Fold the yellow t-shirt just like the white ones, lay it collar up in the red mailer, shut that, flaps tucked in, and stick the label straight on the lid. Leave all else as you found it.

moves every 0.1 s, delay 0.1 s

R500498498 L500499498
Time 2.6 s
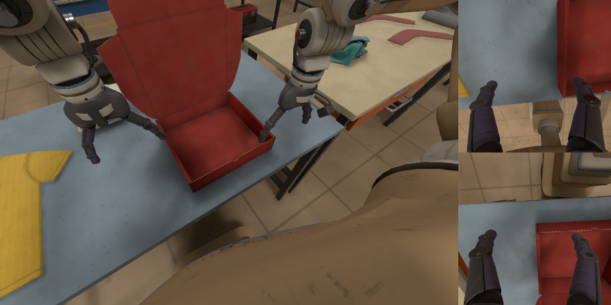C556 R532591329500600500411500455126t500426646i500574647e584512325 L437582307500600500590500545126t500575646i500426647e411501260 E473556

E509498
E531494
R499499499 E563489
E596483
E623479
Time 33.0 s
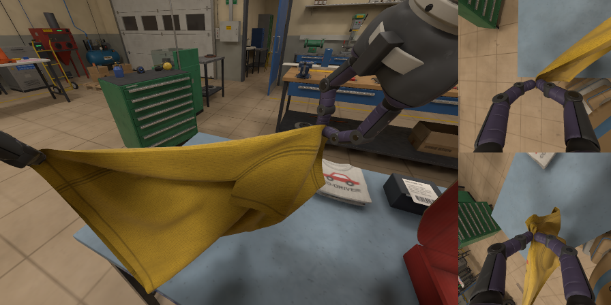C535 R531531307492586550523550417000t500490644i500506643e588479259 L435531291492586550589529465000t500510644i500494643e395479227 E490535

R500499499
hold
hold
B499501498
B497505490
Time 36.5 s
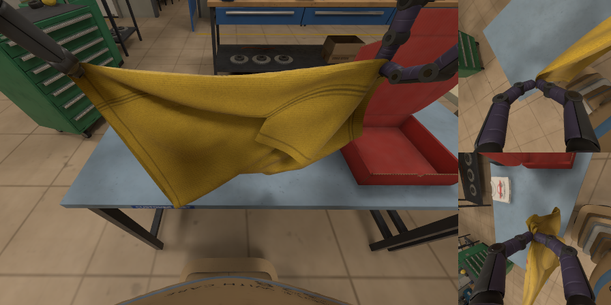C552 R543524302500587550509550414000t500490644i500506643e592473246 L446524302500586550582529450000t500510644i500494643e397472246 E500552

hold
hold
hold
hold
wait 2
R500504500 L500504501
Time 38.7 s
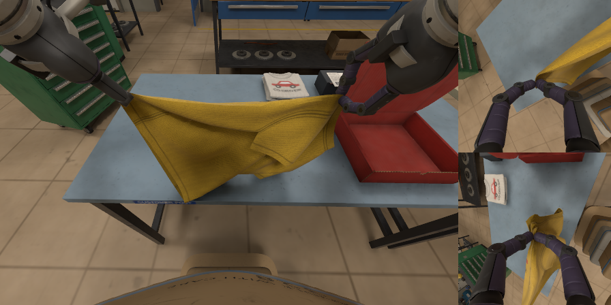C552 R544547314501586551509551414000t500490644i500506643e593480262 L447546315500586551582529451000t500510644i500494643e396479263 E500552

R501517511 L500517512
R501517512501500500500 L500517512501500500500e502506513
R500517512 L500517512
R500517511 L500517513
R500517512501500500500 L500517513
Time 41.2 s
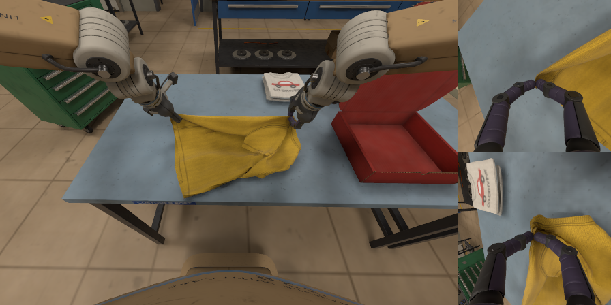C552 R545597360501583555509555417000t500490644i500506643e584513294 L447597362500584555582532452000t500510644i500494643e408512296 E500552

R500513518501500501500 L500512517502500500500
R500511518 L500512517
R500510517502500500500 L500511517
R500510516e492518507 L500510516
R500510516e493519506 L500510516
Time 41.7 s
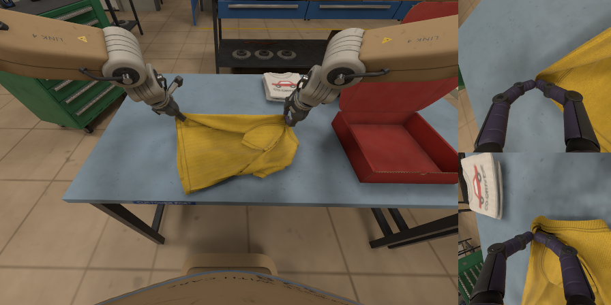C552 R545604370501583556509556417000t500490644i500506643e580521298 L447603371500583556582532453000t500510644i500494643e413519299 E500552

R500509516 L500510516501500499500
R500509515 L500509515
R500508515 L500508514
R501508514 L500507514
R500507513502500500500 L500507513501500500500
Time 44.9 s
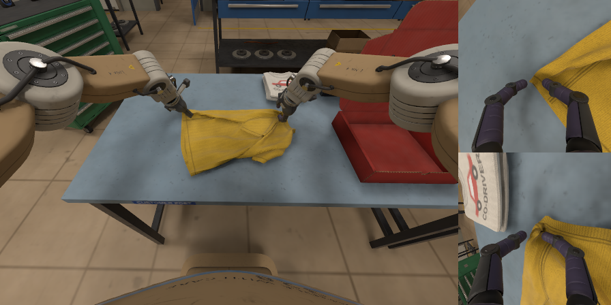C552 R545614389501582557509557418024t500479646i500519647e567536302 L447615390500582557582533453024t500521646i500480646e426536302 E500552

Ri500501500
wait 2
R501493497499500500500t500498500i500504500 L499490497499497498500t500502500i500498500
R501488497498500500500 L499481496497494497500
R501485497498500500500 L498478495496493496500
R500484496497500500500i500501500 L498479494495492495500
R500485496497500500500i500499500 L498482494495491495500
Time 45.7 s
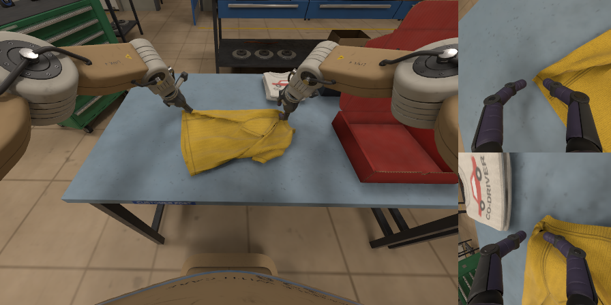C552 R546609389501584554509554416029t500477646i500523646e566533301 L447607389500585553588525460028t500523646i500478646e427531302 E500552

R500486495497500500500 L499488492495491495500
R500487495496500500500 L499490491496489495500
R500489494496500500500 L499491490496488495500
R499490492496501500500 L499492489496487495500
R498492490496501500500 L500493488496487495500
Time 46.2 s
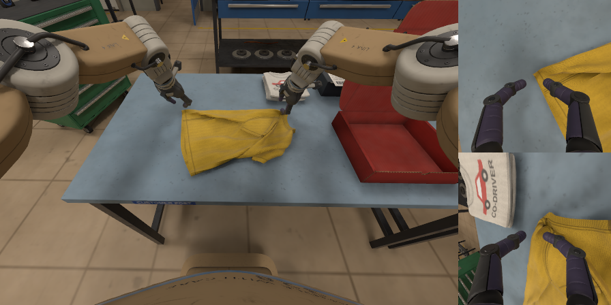C552 R546604387501587549509549413028t500477646i500522646e563529301 L447603387499589546596514476028t500523646i500478646e431529301 E500552

R497493488496501500500 L500493487495487495500
R496493485495501500500 L500493485495486495500
R495493483495501501500 L500494484495485495500
R494493481495501501500 L500495483495484494500
R494494479494501500500 L500495482495484494500
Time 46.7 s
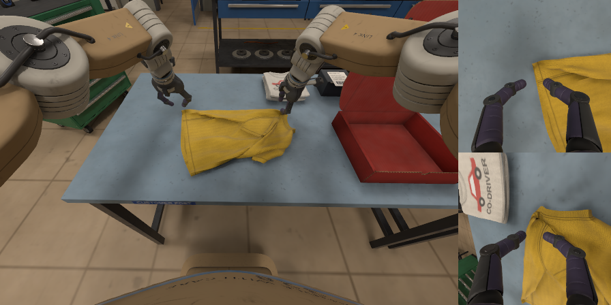C552 R543600380501591541506541409028t500477646i500522646e563525301 L447600380497593536600502505028t500523646i500478646e436529301 E500552

R492494478494501500500 L500495481495485494500
R491495476495501500500 L500496481495484494500
R491495475495501500500 L500497481494484494500
R492495476494501500500 L500497482494484494500e503498499
R491496476493501501500 L500498483494483494500e497494500
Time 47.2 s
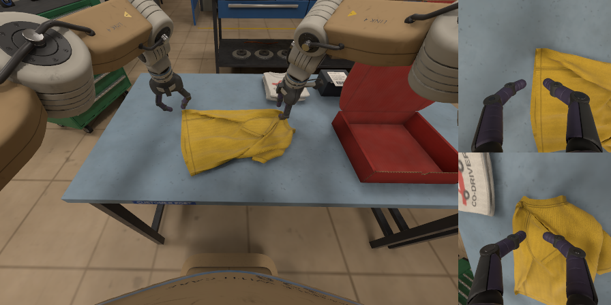C552 R538598369501594533505533406028t500477646i500522646e564521300 L448598373498596527595493532028t500523646i500478646e438527300 E500552

R490497476494501501500 L499498483495483494500e497497500
R492498477494502500500 L499499484496483495500e498500500
R493498479494501500500 L500499485496482497500e500497501
R492499480495501500500 L500500485496482498500e503498499
R493499480495501500500 L500499486497482498500e504501499
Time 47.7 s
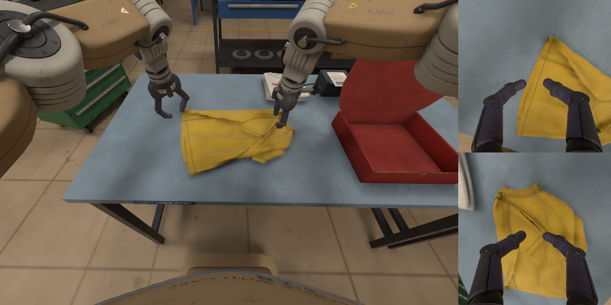C552 R534598358501597523503523403028t500477646i500522646e565519299 L448598367499598518578490561028t500523646i500478646e436525300 E500552

R493499480495501500500e495497499 L500500486497483498500e503501498
R493499481495500500500e497495498 L501499486497484498500e503501499
R493499481495500500500e495495498 L500499487497483498500e504500499
R494499482496501500500e495495499 L500500488496483498500e504500499
R494500483496501500500e495498499 L500500488497485498500e503501499
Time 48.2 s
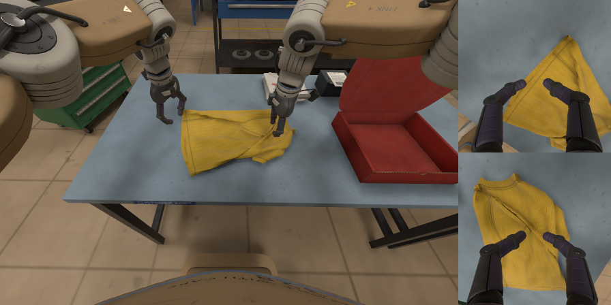C552 R530598348501599515501515401028t500477646i500522646e564516298 L449599362498599512554491584028t500523646i500478646e436523300 E500552

R494500483496500500500e496500500 L500499489497485499500e503500500
R494499483496500501500e495498500 L500499489497485499500
R495500484496501501500e495496499 L501500489497486499500
R495500484496501500500 L501500490498487498500e500501500
R495500485496500500500 L500500490498488498500e498501500
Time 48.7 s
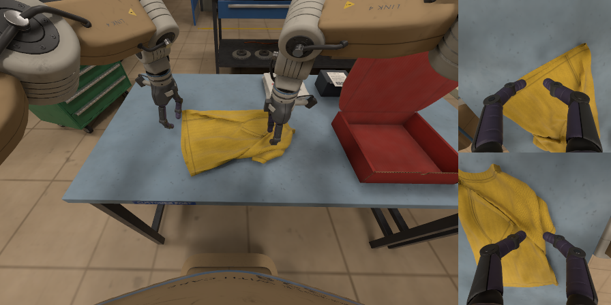C552 R526599339501600507500507400028t500477646i500522646e563513298 L450599357498600505526495596028t500523646i500478646e436522300 E500552

R495500486497500500500 L499500491498488498500e500501499
R495500487497501500500 L500501492498488499500e501499499
R496500488497501500500 L500500492498489499500e502502500
R496501489497500500500 L500500492498491499500e502504501
R497500490498500500500 L500499493498492499500e503502500
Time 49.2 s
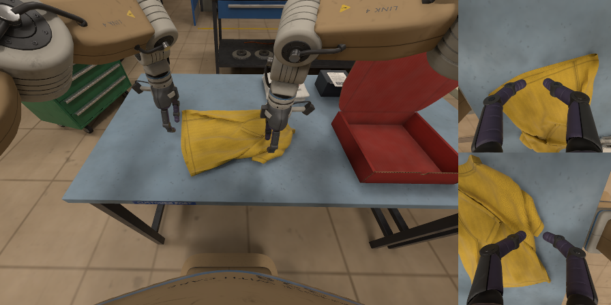C552 R524600333501600502499502400028t500477646i500522646e562514298 L450600355500600502507499600028t500523646i500478646e435522300 E500552

R498499493 L499499495499495499500e502501499
Le502504500
hold
hold
hold
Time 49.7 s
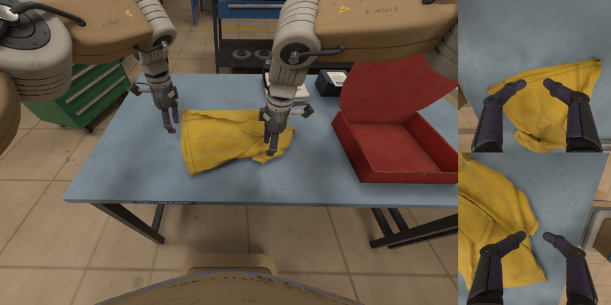C552 R523600332501600501499501400028t500477646i500522646e562514298 L450600354500600500501500600028t500523646i500478646e435522300 E500552

hold
L500499496
hold
hold
hold
B504500500
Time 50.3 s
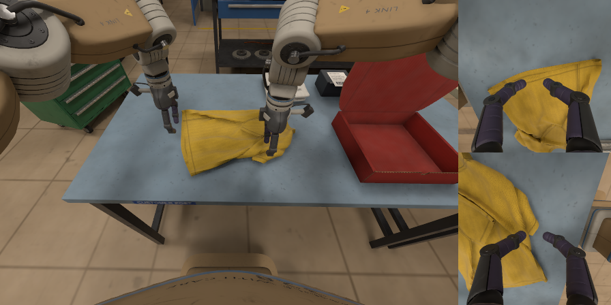C552 R523600332501600501499501400028t500477646i500522646e562514298 L450600354500600500501500600028t500523646i500478646e434521300 E500552

B512500500
R500500500 B520500500
B527500499
B532499499
B535499500
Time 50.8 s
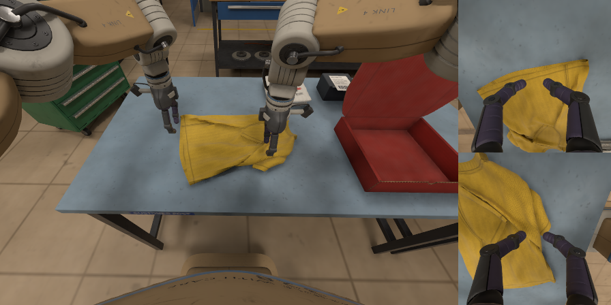C552 R523600332501600501499501400028t500477646i500522646e562514296 L450600354501600500501500600028t500523646i500478646e435522298 E500552

B536500500
B533500499
L499499496 B529500499
B523500500
B516499500
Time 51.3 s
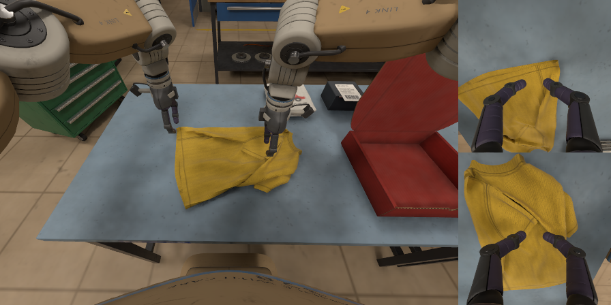C552 R523600331501600501499501400028t500477646i500522646e563513296 L450600353500600500501500600028t500523646i500478646e434521298 E500552

B507499500
hold
hold
hold
hold
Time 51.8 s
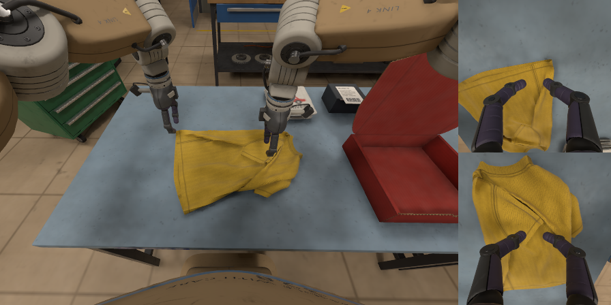C552 R523600332501600501499501400028t500477646i500522646e562514298 L450600354500600500501500600028t500523646i500478646e434521300 E500552

hold
hold
hold
L500502496500499500500
L500506496500497500500
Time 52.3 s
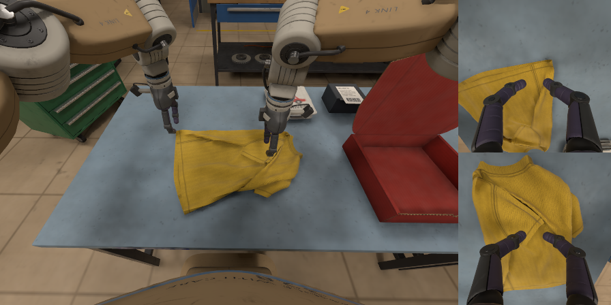C552 R523600332501600501499501400028t500477646i500522646e562514298 L450600353500600500501500600028t500523646i500478646e434522300 E500552

L500509495500496500500
L499510495500496500500
L500512495500495500500
L500512496501494500500
L500513496501494500500
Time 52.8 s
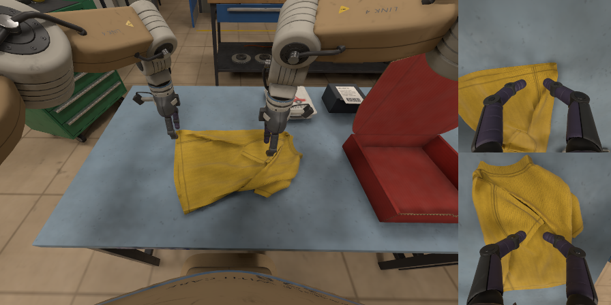C552 R523600332501600501499501400028t500477646i500522646e562514298 L450607352500600500490500600028t500523646i500478646e432525301 E500552

L499514496500495500500
L499513496500495500500
L500513496500496500500
L500512497
L500510497500499500500
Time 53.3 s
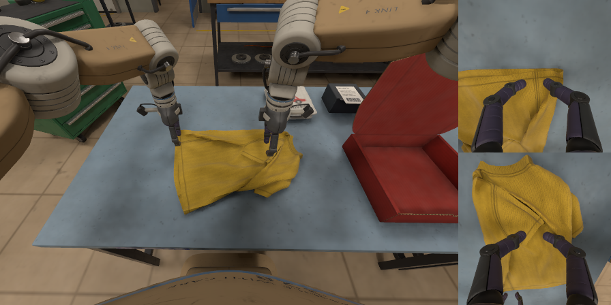C552 R523600332501600501499501400028t500477646i500522646e562514298 L450615352500600500484500599028t500523646i500478646e431530302 E500552

L500508498
L500507498
L500504497
hold
hold
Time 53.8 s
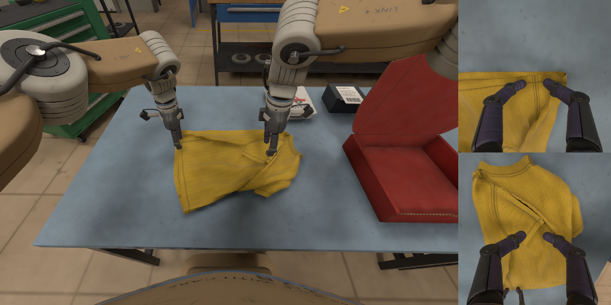C552 R523600332501600501499501400028t500477646i500522646e562514298 L450618352500600500484500599028t500523646i500478646e432532302 E500552

hold
Lt500493498i500510497
Lt500485495i500521492
Lt500480492i500528488
Lt500484494i500522490
L499498497t500492498i500511497
Lt500494499i500508498
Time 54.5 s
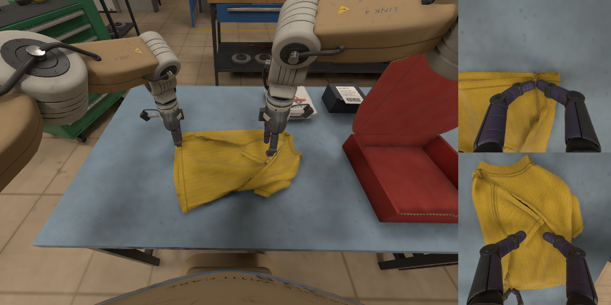C552 R523600332501600501499501400028t500477646i500522646e562514298 L450618352500600500484500599000t500510642i500494641e432533302 E500552

Li500508498
Lt500491497i500511496
Lt500484492i500521489
Lt500481490i500524486
Lt500480490i500525485
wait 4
Li500526485
hold
hold
L500496498
L500492498t500480489
L500490499
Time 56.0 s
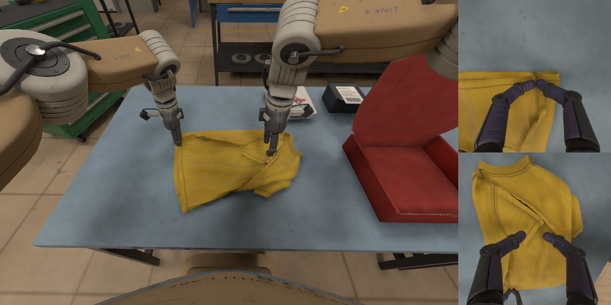C552 R523600332501600501499501400028t500477646i500522646e562514298 L450617352500600500484500599000t500510644i500494643e432532302 E500552

L499489500
L499489501
L500490502
L501491504
L501491505
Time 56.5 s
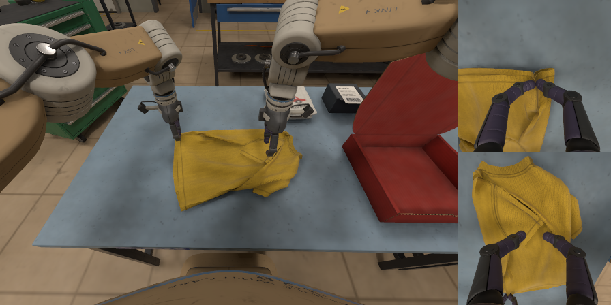C552 R523600332501600501499501400028t500477646i500522646e562514298 L450611355500600500484500599000t500510644i500494643e438531301 E500552

L501492505
L500494504
L499496501
hold
L499499497501500500500
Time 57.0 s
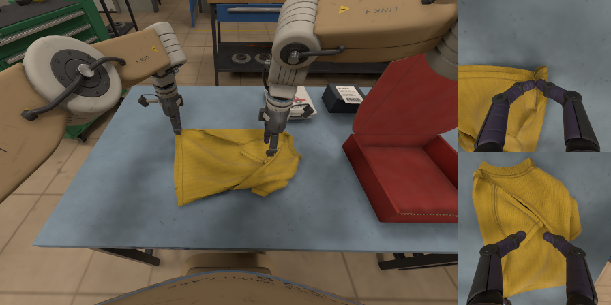C552 R523600332501600501499501400028t500477646i500522646e562514298 L451609358500600500484500599000t500510644i500494643e442533300 E500552

hold
hold
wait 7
L500495496
L501493497
L500494497
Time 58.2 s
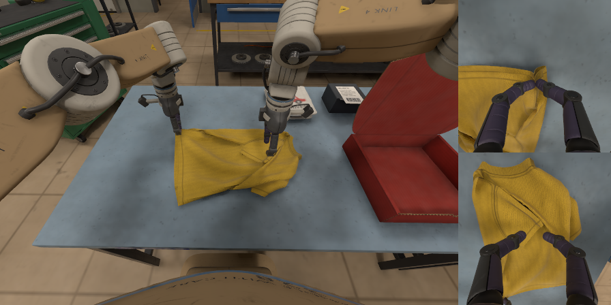C552 R523600332501600501499501400028t500477646i500522646e562514298 L451608358500600500484500599000t500510644i500494643e442532300 E500552

hold
hold
hold
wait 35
L500497497502499500500e494494502
L500494497504499500500e488489502
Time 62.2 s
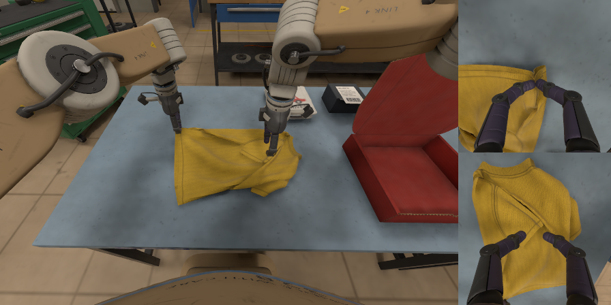C552 R523600332501600501499501400028t500477646i500522646e562514298 L451608358500600501483499599000t500510644i500494643e441530300 E500552

L499493496506500500500
L499490496507500500500
L499488497508500500500
L500487498509500500500
L501488499508500500500
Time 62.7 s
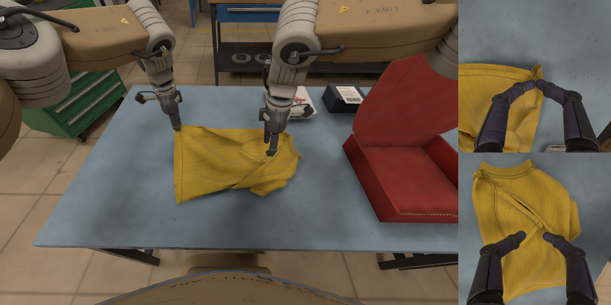C552 R523600332501600501499501400028t500477646i500522646e562514298 L451603358500599514483487598000t500510644i500494643e425522301 E500552

L501490499507500500500
L501491499506500500500
L501492499505500499500
hold
L500498498501500500500
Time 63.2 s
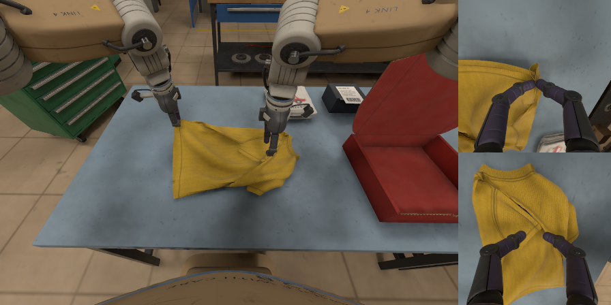C552 R523600332501600501499501400028t500477646i500522646e562514298 L452599359501597525483475595000t500510644i500494643e419519300 E500552

hold
hold
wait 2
L500499499
L500499500
hold
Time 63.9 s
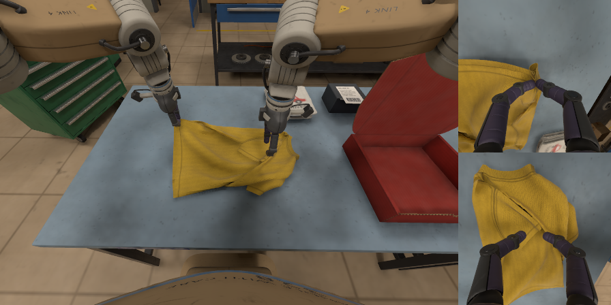C552 R523600332501600501499501400028t500477646i500522646e562514298 L452599359500597525483475595000t500510644i500494643e419519300 E500552

hold
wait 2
R495498497500500502500t500505500i500495500
R489496495500500504500
R485496495500500505500t500505500
R484496495500499505500t500501500i500499500
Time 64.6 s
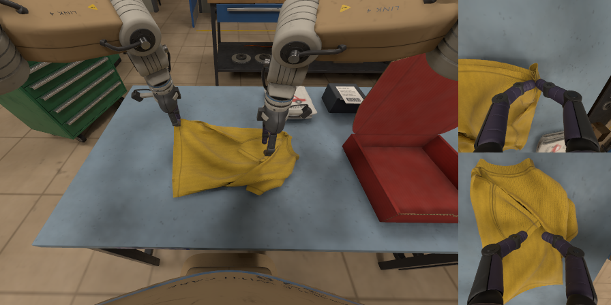C552 R520599331497600501499501400020t500481646i500518646e563514298 L452599359500597525483475595000t500510644i500494643e419519300 E500552

R482496494500499505500t500507498i500490497
R481496493500500506500t500502500i500498500
R480496493500500507500t500506498i500492497
R479496494500499507500t500498501i500502502
R478496494500499508500
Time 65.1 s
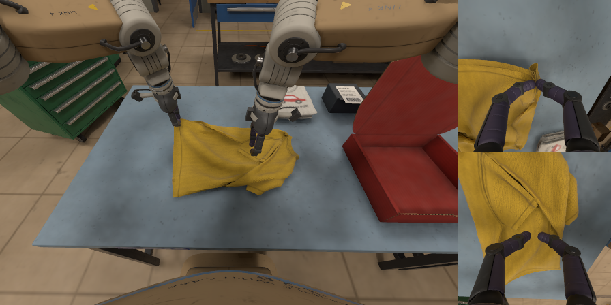C552 R508597328485599501500501400008t500487645i500511645e562515298 L452599359500597525483475595000t500510644i500494643e419519300 E500552

R477497494501500508500i500504502
R478498494501500508500
R476497494500499509500
R476497495500499509500
R476498495500500509500
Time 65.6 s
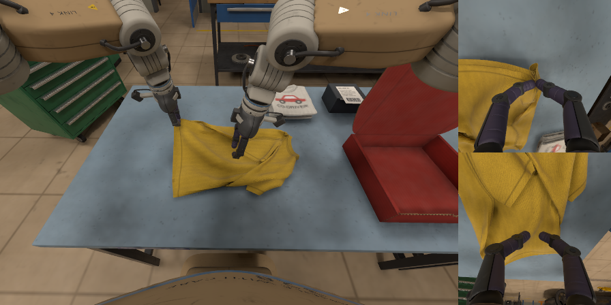C552 R495596326472596501501501400014t500484646i500515647e562519299 L452599359500597525483475595000t500510644i500494643e419519300 E500552

R476499495500500509500
R475499496500499509500
R476499497500499509500
R476499497500499509500
R477500499501500507500
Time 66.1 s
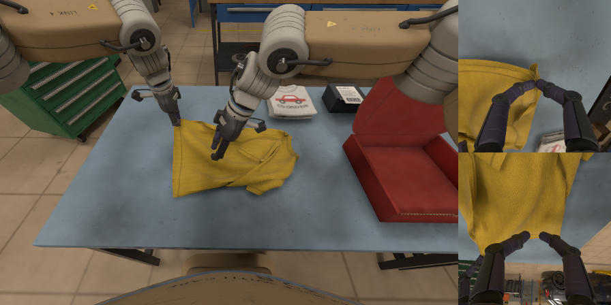C552 R481597324457590500502501400014t500484646i500515647e560524300 L452599359500597525483475595000t500510644i500494643e419519300 E500552

R477502499501500505500
R476504498501499505500
R478507499501499505500
R480509499501500504500
R479511499501500504500
